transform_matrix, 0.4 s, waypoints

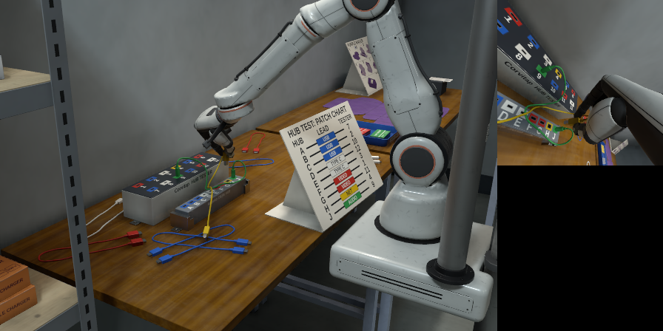R 656 -97 1024, 3 -56 -83, 97 -20 17, 2, tips 14 46 176, 24 74 177, 9 64 89, -14 61 79, -31 59 73. Base. Camera -219 1150 1560, 50 -79 -36, -84 -54 1
matrix: 0.258 0.966 0.032 0.656 0.805 -0.196 -0.560 -0.097 -0.534 0.170 -0.828 1.024; gripper: 0.002; thumb: 0.014 0.046 0.176; index: 0.024 0.074 0.177; middle: 0.009 0.064 0.089; ring: -0.014 0.061 0.079; little: -0.031 0.059 0.073
base: 0.000 0.000 0.000

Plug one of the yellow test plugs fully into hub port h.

matrix: 0.284 0.959 0.012 0.653 0.775 -0.222 -0.592 -0.103 -0.565 0.177 -0.806 0.982; gripper: 0.000; thumb: 0.020 0.064 0.171; index: 0.026 0.058 0.171; little: -0.030 0.058 0.073
